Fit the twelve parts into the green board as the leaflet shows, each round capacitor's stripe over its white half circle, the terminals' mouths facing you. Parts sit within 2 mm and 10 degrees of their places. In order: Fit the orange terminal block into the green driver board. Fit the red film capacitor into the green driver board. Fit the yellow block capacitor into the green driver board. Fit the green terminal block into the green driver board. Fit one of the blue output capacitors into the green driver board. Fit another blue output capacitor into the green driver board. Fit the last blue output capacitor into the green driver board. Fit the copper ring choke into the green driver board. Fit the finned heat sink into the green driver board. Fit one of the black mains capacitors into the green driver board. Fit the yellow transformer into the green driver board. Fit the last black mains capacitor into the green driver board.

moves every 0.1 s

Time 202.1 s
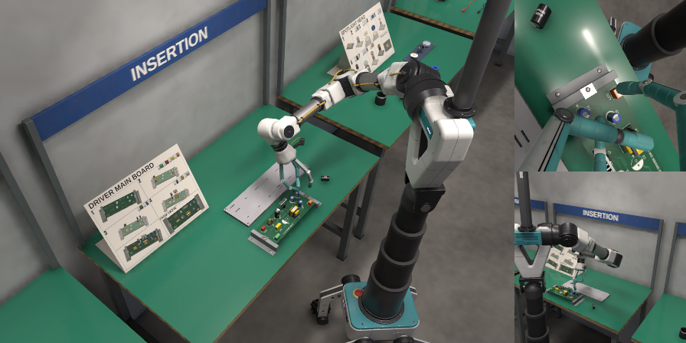C546 R546854578548587487481495402061t500553654i525514700m475514700e589773635

R520500533530541484500e502490508
R520500533531540485500e498483510
R520500533532539485500e498483510
R520501534533538485500e499488507
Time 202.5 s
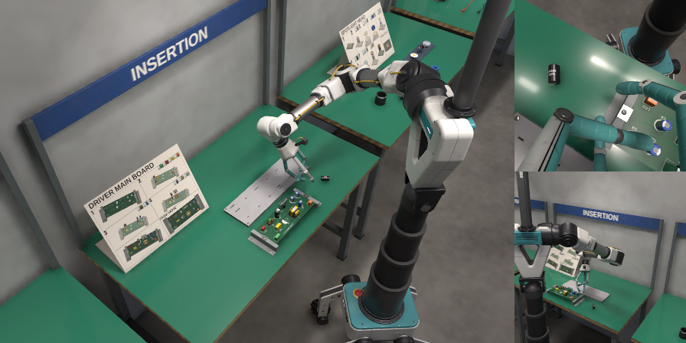C546 R553854589558581491444531423061t500553654i525514700m475514700e589769638

R520504533534537486500e497488506
R520508533536536487500e497491504
R520512532536534488500e497495502
R519518529533530489500
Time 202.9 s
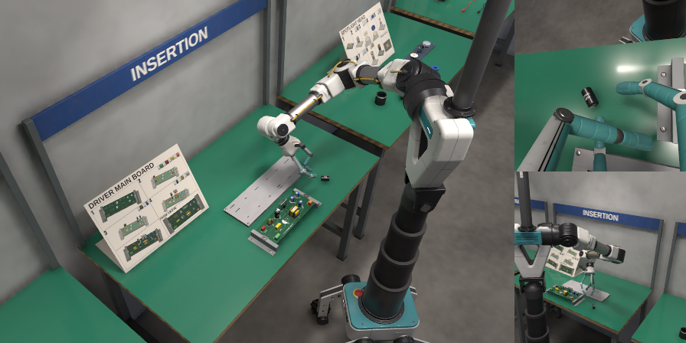C546 R560856600567574495429562468061t500553654i525514700m475514700e588766639

R517522525528525491500
R514523516519516495500
R511521508511509497500
R508514502
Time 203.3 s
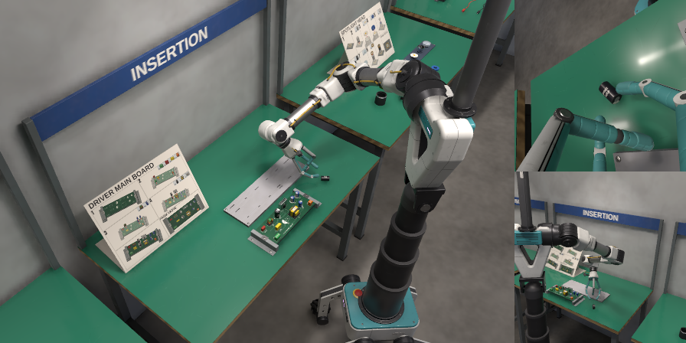C546 R565862607572569497431572500061t500553654i525514700m475514700e588768638

R505508500502501500500
hold
hold
hold
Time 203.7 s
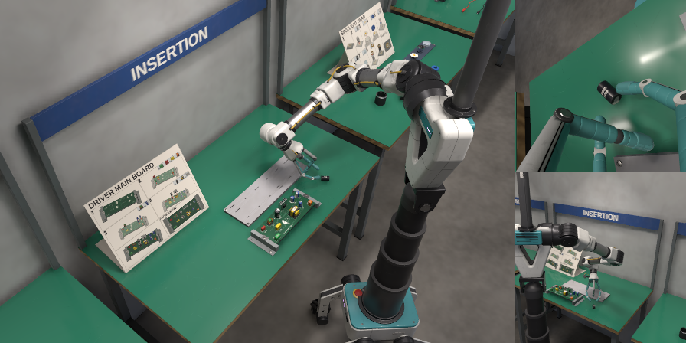C546 R566865607572569497431572502061t500553654i525514700m475514700e589769637

hold
Ri496498500m504498500
hold
hold
hold
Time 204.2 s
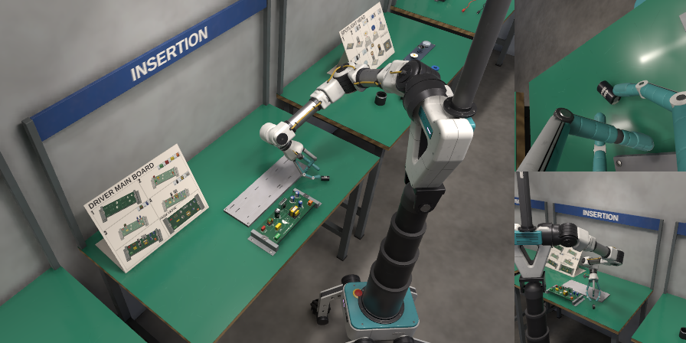C546 R566865607572569497431572502055t500553654i521512700m479512700e589769637

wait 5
R505503499500500504500
R510508499500501508500
R515515499501501510500
R516519499501501509500
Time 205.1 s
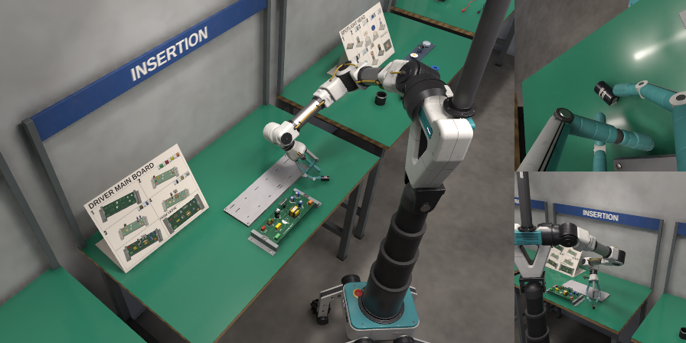C546 R567867607568573497427568503055t500553654i521512700m479512700e592768640

R514518499
R511515499500500503500
R507509499
hold
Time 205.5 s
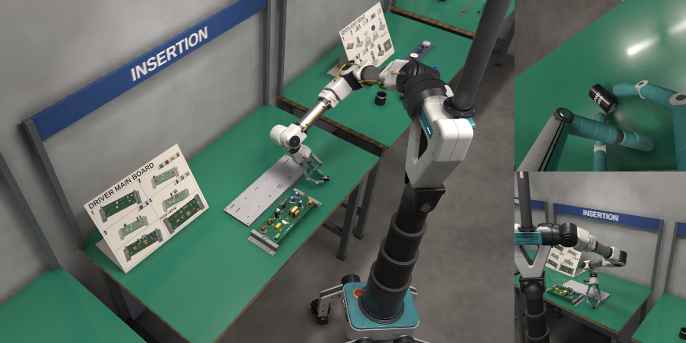C546 R571873607564576497424565503055t500553654i521512700m479512700e595768641

hold
hold
hold
Ri495497501m506497500
Ri496498501m504498501
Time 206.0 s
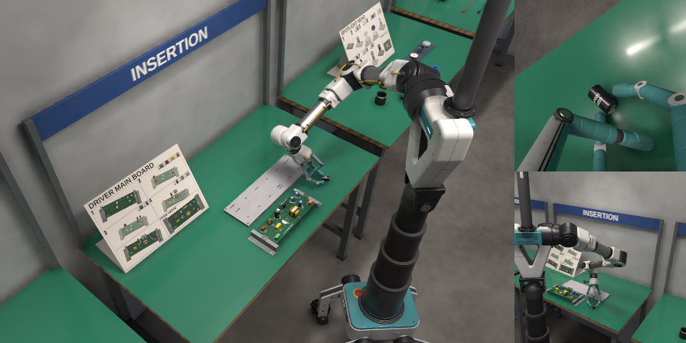C546 R571874607564577497423564503051t500553654i519511700m482510700e595768641

Ri496497501m505498501
Ri494496500m505497500
Ri494496500m506496500
Ri493496499m507496499
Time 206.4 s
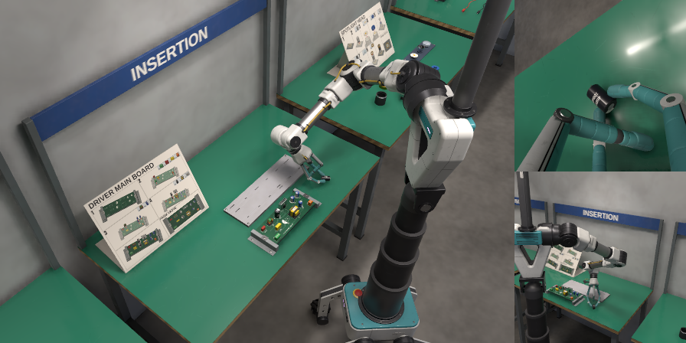C546 R571874607564577497423564503046t500553654i516507702m484507702e595768641

Ri492497498m508498499
Ri492498498
Ri492499498m507499499
hold
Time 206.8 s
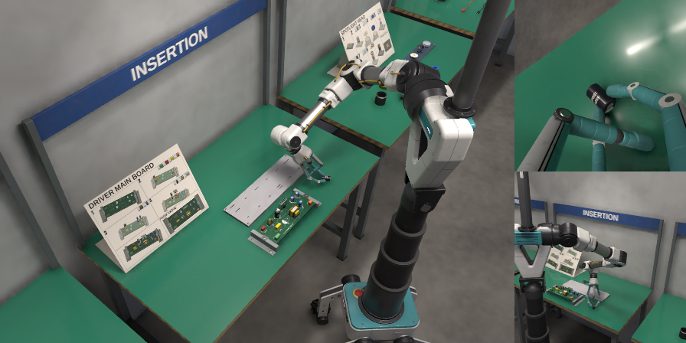C546 R571874607564577497423564503045t500553654i515507702m484507702e595768641

Rm507499498
hold
hold
R501491499
